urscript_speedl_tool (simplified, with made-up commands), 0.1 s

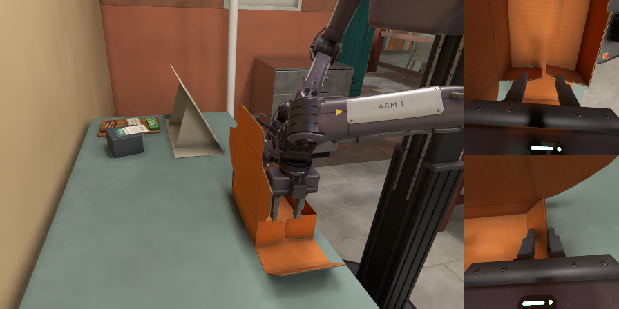R 79 463 804, -49 86 -12, -23 0 97, 20. L 143 449 591, -3 100 5, 98 1 21, 47. Base. Camera 1314, 2 45 89, 100 -4 0

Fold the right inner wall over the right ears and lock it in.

right: speedl(in_tool([-0.015, 0.024, 0.022, 0.00, 0.00, 0.00]), a=5)
right: rq_move(229)
left: speedl(in_tool([0.000, 0.000, 0.000, 0.00, 0.00, 0.00]), a=5)
left: rq_move(145)
set_base([0.000, 0.000, 0.00])
